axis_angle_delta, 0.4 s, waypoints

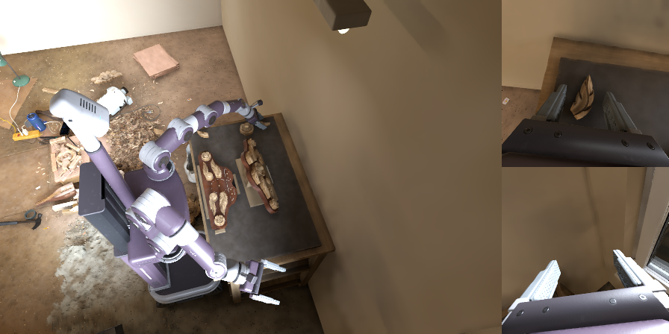R 413 -464 1197, 82 -39 -41, -47 -87 -11, 94. L 649 516 842, 63 -4 -77, -6 -100 0, 65. Base. Camera 252 -675 2302, 15 52 -84, 97 -25 1

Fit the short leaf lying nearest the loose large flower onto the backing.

right position: 0.0 0.0 0.0; rotation: 0.99 -0.04 -0.15 0.1
left position: 0.0 0.0 -0.3; rotation: 0.43 -0.83 0.35 0.2
base: 0.0 0.0 0.0
